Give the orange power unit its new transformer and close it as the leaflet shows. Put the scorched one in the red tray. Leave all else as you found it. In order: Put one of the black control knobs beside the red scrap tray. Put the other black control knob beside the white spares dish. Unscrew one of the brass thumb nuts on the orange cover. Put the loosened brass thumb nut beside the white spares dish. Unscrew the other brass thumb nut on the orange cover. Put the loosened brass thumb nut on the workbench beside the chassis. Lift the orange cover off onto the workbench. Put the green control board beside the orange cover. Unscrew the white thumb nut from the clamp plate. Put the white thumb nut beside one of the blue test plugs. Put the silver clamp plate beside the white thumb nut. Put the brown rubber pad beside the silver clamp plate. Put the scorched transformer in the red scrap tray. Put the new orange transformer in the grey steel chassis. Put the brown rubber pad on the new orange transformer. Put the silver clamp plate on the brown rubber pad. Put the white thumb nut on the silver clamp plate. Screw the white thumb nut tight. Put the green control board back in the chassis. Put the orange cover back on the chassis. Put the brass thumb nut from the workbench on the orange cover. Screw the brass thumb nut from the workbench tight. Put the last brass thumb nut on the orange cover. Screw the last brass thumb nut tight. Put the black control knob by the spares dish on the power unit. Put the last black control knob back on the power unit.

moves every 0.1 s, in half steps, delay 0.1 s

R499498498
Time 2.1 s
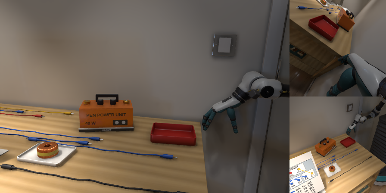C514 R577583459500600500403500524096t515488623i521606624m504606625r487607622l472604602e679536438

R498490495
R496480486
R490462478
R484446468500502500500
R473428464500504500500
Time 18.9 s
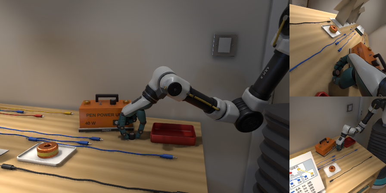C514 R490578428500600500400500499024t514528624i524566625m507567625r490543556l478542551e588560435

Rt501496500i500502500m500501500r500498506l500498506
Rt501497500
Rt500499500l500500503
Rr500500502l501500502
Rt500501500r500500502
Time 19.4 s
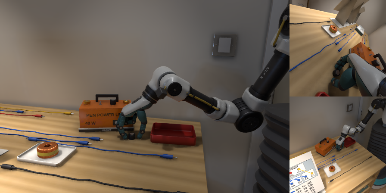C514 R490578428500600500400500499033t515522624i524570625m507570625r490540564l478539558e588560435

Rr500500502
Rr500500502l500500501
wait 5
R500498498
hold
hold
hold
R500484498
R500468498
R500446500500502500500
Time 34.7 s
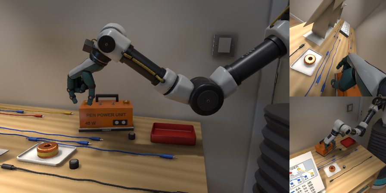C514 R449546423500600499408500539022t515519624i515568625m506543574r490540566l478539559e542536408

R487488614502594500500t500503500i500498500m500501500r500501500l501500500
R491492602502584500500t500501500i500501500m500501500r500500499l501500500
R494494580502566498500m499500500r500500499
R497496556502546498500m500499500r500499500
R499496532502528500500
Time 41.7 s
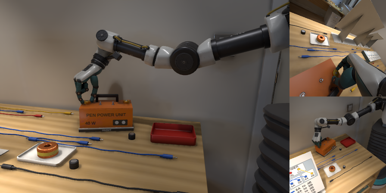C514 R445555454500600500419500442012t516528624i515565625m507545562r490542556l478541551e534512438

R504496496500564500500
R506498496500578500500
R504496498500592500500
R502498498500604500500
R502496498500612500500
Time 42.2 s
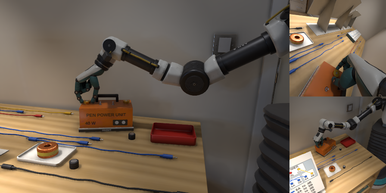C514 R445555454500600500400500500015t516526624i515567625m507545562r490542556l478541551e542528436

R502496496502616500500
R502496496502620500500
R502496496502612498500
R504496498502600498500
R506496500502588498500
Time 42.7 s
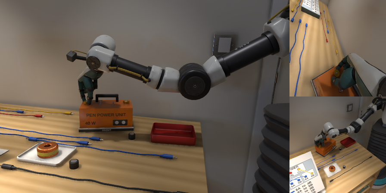C514 R444555454500600499442501581015t516526624i515567625m507545562r490542556l478541551e537529420

R506496500502560500500
hold
hold
hold
R504496496500498498500t499503500i499500500m500498508r500498507l500498506
R502496496500496498500t499504500i500501500m500499512r500498510l501498508
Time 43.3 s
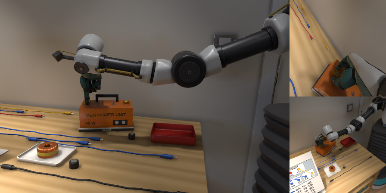C514 R445555454499600500473500596015t516526624i515567625m507545562r490542556l478541551e531518414

R502496498500494500500
R504496498500488500500t500504500
R504496500500464500500t500501500l500500501
R504496500500436500500t501505499i501493499
R504496502500410500500t501511497i502486497m500500497r500500497l500500498
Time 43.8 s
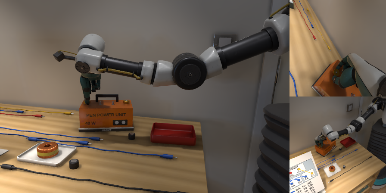C514 R445555454500600500462500593011t515530624i515569625m507544574r490540566l479539559e532521415

R504496502500394502500t501517495i502482495
R504494500500386502500t500516494m500500497r500500497l501500497
R502494500500382502500t500518494i502483495m500500497r500500497l501501497
R502494500500384500500i503483495m500500497
R502494500498388500500m500500497r500500497l500500498
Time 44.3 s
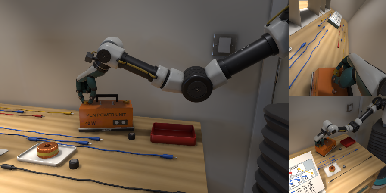C514 R445556454501600500405500532009t516531624i515566625m507544570r490540562l479539556e542532429

R502494500498402502500m500500497r500500497l500500498
R502494498498418502500
R502494498498434502500t499518494m500500497r500501497l500501498
R502494498498440500500
R502494498498454500500m500500497l500501498
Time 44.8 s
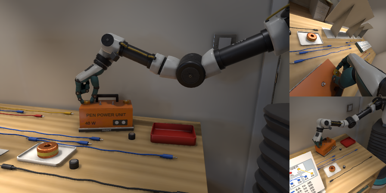C514 R445556455500600501410500457009t516531624i515566625m507544566r490541558l479540553e539521439

R502494496500474500500
Rm500501499r499501499l500501499
hold
hold
R502494496500502500500t499509498i501492498
R502494496500508500500t501500500i500499500m500499500r501500500
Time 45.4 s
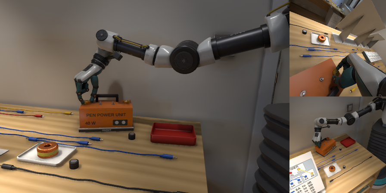C514 R445556455500600500421500439010t516531624i515566625m507545563r490542556l478542551e534511438

R502496498500530500500t500498500i500502500
R504496498500550500500
R504496496500564500500i500502500
R504496494500578500500
R502496494500592502500
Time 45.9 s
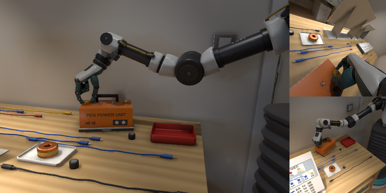C514 R445555455501600500407501463013t516528624i515568625m507544563r491542556l478542551e539522438

R502498496500604500500i500499500
R502496498502612500500
R502496498502618500500
R502496496502620500500i500499500
R502496496502612500500
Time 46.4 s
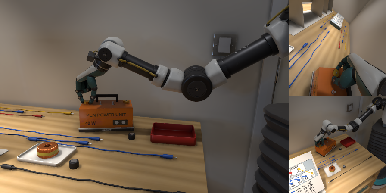C514 R445555454500600499411500546013t516528624i515568625m507544563r491542556l478542551e541532427

R502496498502600498500
R504496498502588498500
R506494498502560498500
R506494498502528500500
hold
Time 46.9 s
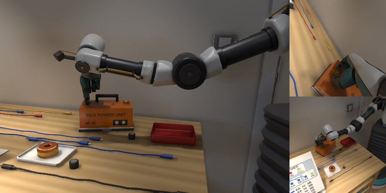C514 R444555454500600499470500595013t516528624i515568625m507544563r491542556l478542551e531519414

Ri500498499
hold
hold
R502496496500498500500t499503500i500501500m500499508r499498507l501498506
R502496496500496500500t499504500i500502500m499499511r499498510l501497509
R502496498500494500500
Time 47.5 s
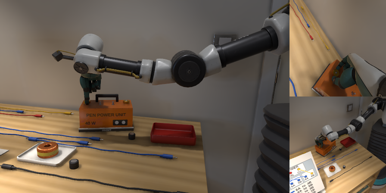C514 R445555454500600500473500596012t516529624i515568625m507543565r490541558l478541552e531518414

R504496500500488500500t500503499i500497500
R504496500500466500500t501509497i501489498m500501499r500501498l500501499
R504496500500438500500t501516495i502483496m500500497r500500497l501500497
R504496500500414500500i502483495m500500497l501500497
R502496500500396500500t501517494i503483495m500500497r500500497l501500497
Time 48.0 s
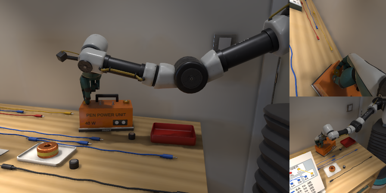C514 R445555454500600500452501588009t516532624i515567625m506543572r490540564l479539558e534525417

R502496500500386500500m500500497
R502496500500382502500m500500497r500500497l500500498
R502496500500384502500m500500497r500501497l500500498
R502496500498388502500
R500494498498400500500m500500497r500501497l500501498
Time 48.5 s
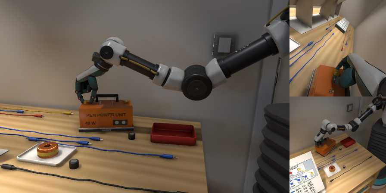C514 R445555454501600501401501515008t516531624i516566625m506543567r490540560l479539554e543531432

R500494498498416502500
R500494498498432502500
R502496498498440500500t501517495i502485496m500501499r500501499l500501499
R502496498498452500500
R502494496498472500500
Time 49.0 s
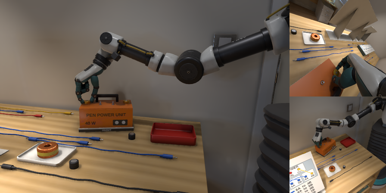C514 R445555455500600501414500449009t516531624i516566625m506543564r490541557l478541552e537517438

Rt500519494m500501499r500501499l500501499
R504496496500498500500
hold
hold
R502496496500504500500t500515496i501488497
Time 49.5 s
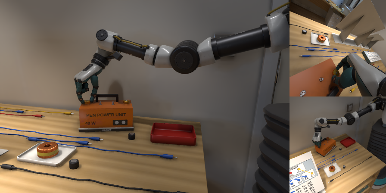C514 R445555455500600500421500438010t516531624i516565625m506545562r490542556l478542551e534511438

R502496496500508500500t500506499i500495499
R502496496500528500500t500499500i500501500
R502496496500550500500t500498500i500502500
R504498496500564500500
R504498494498578500500i500501500
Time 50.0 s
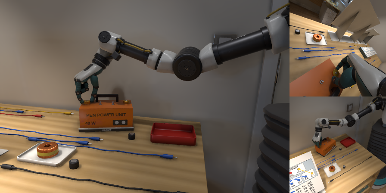C514 R444555455500600501412500453013t515528625i516567625m506545562r490543556l478542551e538519439

R502496496500592500500
R502496496500604500500i500499500
R502496496500612500500
R502496496500616500500
R502496498502620500500
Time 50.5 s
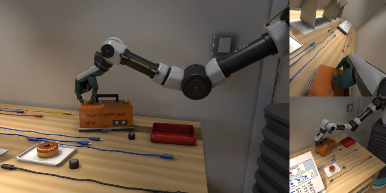C514 R445555454500600499404500528014t516527624i516567625m506545562r490543556l478542551e542532430

R502496498502612498500
R502496498502600498500
R504494498502586498500
R506494498504560498500i501498500
R506494496502530500500
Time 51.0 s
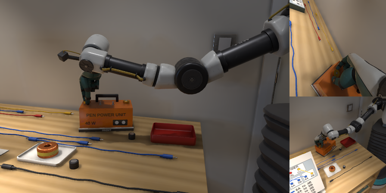C514 R444555454500600499461501592014t516527624i516567625m506545562r490543556l478542551e533522416

R506496498
Ri500498499
hold
R504496498500498498500t499505500i498500500m500499512r500498510l501497509
R502496496500496498500i498501500
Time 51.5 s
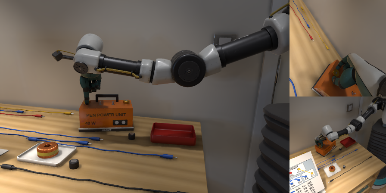C514 R445555454500600500473500596014t516527624i516567625m506545562r490543556l478542551e531518414

R502496498500496500500t499505500i499501500
R504496498500494500500t501504499i501494499m500500502
R504496500500484500500t501510497i502486497m500500497r500500498l500501498
R504496500500456500500t502517494i503480494r500500497l501500497
R504496500500430502500m500500497r500500497l501500497
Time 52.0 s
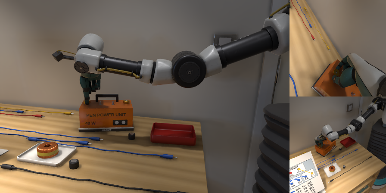C514 R445555454500600500468500595009t516531624i515567625m506543573r490541565l479539559e531519414

R504496500500408502500t501518494i503481494m500500497r500500497l501501498
R504496500500394500500m500500497r500500497l500500498
R504496500500384500500m500500497r500500497l500500498
R504496500500382500500
R502496500500384502500m500500497r500501497l500501498
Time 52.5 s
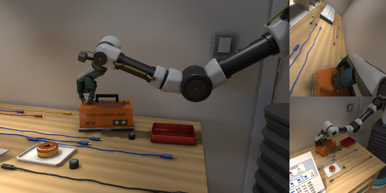C514 R445555454501600500412501547009t516531624i516566625m506544568r490540560l479540555e541532426

R502496500498390502500
R502496500498404502500m500500497l500501498
R502496498498422500500m500501498r499501498
R502496498498436500500
R502496498498442500500
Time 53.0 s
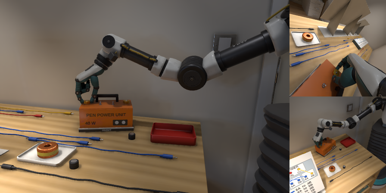C514 R445555455500600501407500464009t516531624i516566625m506544564r490541557l478541552e540523438

R502496498498458500500t500514496i501486496m500501499r500501499l500501499
R504496496500478500500
Rt500516495i502484496
R504496498t500518494i503482495r500501500
Rt500519494
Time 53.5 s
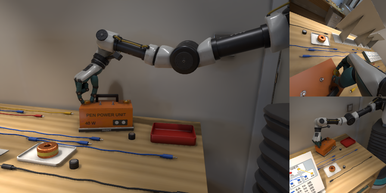C514 R445555455500600500421500439010t516531624i515566625m506545562r490543556l478542551e534511438

Rt500518494i503483494
Rt499510497i501490497
R504496498500502500500t500502499i500498499
R504496498500512500500t500499500i500502500
R504496498500534500500t500497500i500504500
R502496496500554502500i500503500
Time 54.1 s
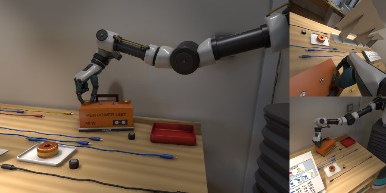C514 R445555455500600500419500441012t516529624i515567625m506545562r490543556l478542551e535513438

R502496494500568502500i500501500
R504496494500582500500t500498500i500499500m500499504r500498503l500499503
R504496496500596500500m500499505l500498504
R502496496500608500500m500499507r500499502l500499503
R500496496500614500500t499499500m500500506r500498503l501499505
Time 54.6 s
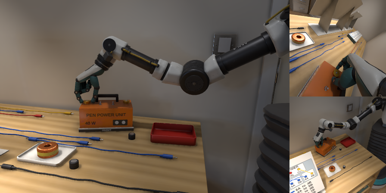C514 R445555454500600500400500497016t516526624i516569625m506544566r490541558l478541553e543529435

R502496496502616500500m500499505r500498504l501499504
R502496498502616500500r500498503l501499503
R502496498502608498500m500500502r500500502l500500502
R502496498502596498500r500500502
R504496498502582498500
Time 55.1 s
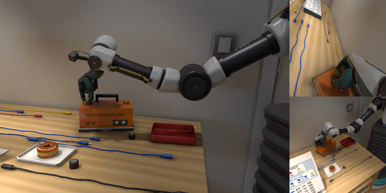C514 R445555454500600499439500579016t515525624i516569625m507543573r490539563l479539558e537528419

R504494498502550500500r500500502
R504494498502520500500m500500501
Rr500501501
Rr500501501
hold
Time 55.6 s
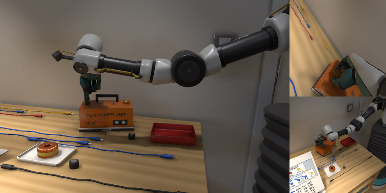C514 R445555454500600500473500596016t515525624i516569625m507544574r490540565l478540559e531518414

hold
hold
R504498498
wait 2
Ri499500500
hold
Rt500502500
Rt500505500i501490500
R502496498500498500500t500505500
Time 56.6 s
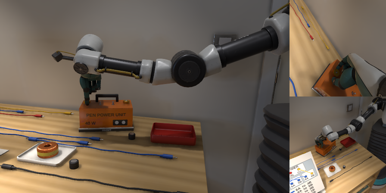C514 R445556454500600500473500596015t515526624i515569625m507544574r490540566l478540559e531518414

R502496498500496500500t500505500i500501500
R504496496500494500500t500502500i500495499
R504496496500474500500t501509498i502488497m500500499r500500499l501500499
R502496498500448500500t501514495i503480494m500500497r500500497l501500497
R504496500500422500500t501517494i504477492
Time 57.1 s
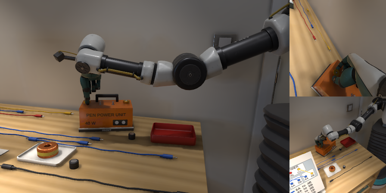C514 R445556454500600500462500592010t516530625i515566626m507544573r490540565l479540559e532520414

R504496500498402500500m500500497r500500497l501500498
R504496498498390500500t501518494m500500497r500500497l500500498
R504494498500384500500m500500497l500500498
R504494498500384502500m500500497r500500497l500500498
R504494498498386502500
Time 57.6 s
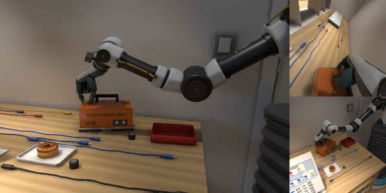C514 R445556454501600501405501532009t516530624i515565626m507544569r490540561l479540555e541532428

R504494498498394500500m500500497r500501497l500501498
R504494498498410500500
R504494498498428500500m500500497l500501498
R504494498498438500500r499501499
R504494498498446500500
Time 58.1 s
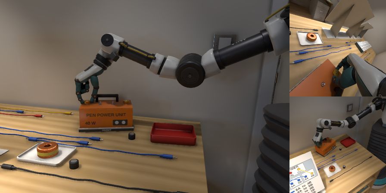C514 R445556455500600500410500457009t515530624i515565626m507544564r490541557l478541552e540522438

R504494498500464500500m500501499r500501499l500501499
R504494496500484500500
hold
Ri503479493r499501499
hold
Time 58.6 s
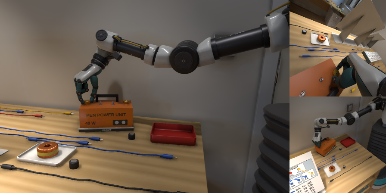C514 R445556455500600500421500439010t516529624i515564625m507545563r490542556l478542551e534511438

Rt500510497i501489497r500501500
R506494498500504500500t500501500i501500500r501499501
R504494498500518500500t500498500i500502500
R504494498500540500500t500497500i500504500
R504496496500556502500
R504496496500568502500
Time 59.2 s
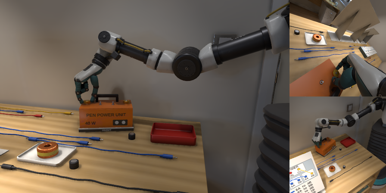C514 R445555454500600500411500453015t515526624i515568626m507545563r491542557l478542551e537517438

R504498496500584500500m500499504r500499502l500498503
R502496496500598500500m500498507r500499506l500499503
R502498496500610500500m499498507l501498506
R502496496502614500500i500499500m499500503l500500504
R502498496502618498500m500500502r499500502l500500503
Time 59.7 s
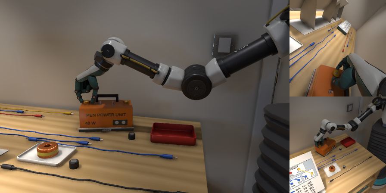C514 R445555454500600499404500528015t515525624i515569626m506543570r491540562l479540556e543531432

R502496496502616498500m500500502r499500502l500500502
R502494498502606500500
R502494498502594500500m500500502r500500502
R504496498502576500500r500500502l501499501
R504494498502544498500m500501502
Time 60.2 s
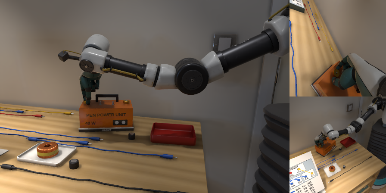C514 R444555454499600499461500592015t515525624i515569626m506542572r490540565l478540559e534524416

hold
hold
R506498498500500500500
hold
hold
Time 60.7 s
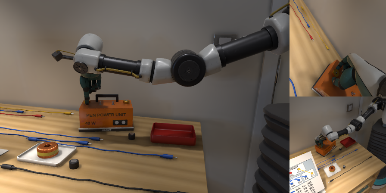C514 R445555454500600500473500596016t515525624i515568626m506543574r490540566l479539559e531518414

R502496498500498500500t500503500i500495500
R502496498500496500500t500510500i500494500
R502496498500494500500t500504500i500498499
R504496498500488500500t500499500i501497499
R504496498500466500500t500505498i501489497m500500499r500500499
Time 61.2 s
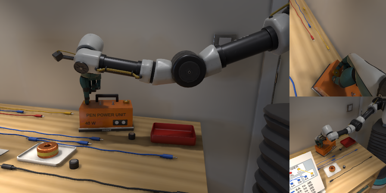C514 R445555454500600500470500595011t515529625i515567626m506543574r490540566l479539559e531518414

R504496498500438500500t501513496i503482495m500500497r500500497l500500498
R504496498500414500500t501518494i503478493l501500497
R504496498500396500500m500500497r500500497
R504496498498386500500m500500497r500500497l501501497
R502494498498384500500m500500497
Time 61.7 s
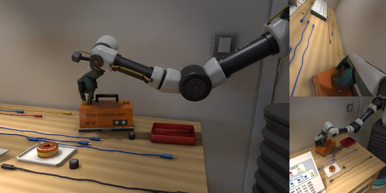C514 R445555454501600500420500560009t516531624i515565625m507544570r490540562l479539557e539530422

R502494498498384502500m500500497r500500497l500500498
R502494498498388502500m500500497r500501497l500500498
R504494498498400502500
R504494498498418500500m500500497r500501498l500501498
R504494498498434500500
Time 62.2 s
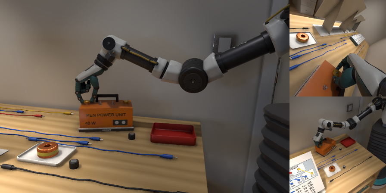C514 R445555454500600500404500473009t515530624i515565625m507544566r490541558l479540553e541526437

R504494498500440500500
R504494498500452500500m500501498r500501499l500501499
R504494498500472500500
hold
Ri503481494r499501499
